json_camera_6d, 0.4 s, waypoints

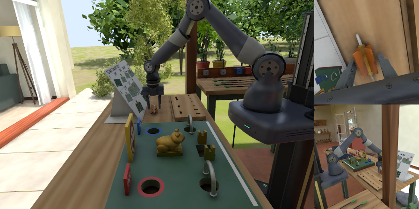R -16 12 1023, 5 94 33, 100 -3 -5, 49. Base. Camera 393, -5 -94 -34
{"arm": {"position": [-0.016, 0.012, 1.023], "rotation": [0.039, -0.336, 0.941, 0.998, -0.032, -0.052], "gripper": 0.049}, "base": [0.000, 0.000, 0.000]}

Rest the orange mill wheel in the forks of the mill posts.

{"arm": {"position": [-0.016, 0.013, 1.023], "rotation": [0.038, -0.336, 0.941, 0.998, -0.032, -0.052], "gripper": 0.009}, "base": [0.000, 0.000, 0.000]}
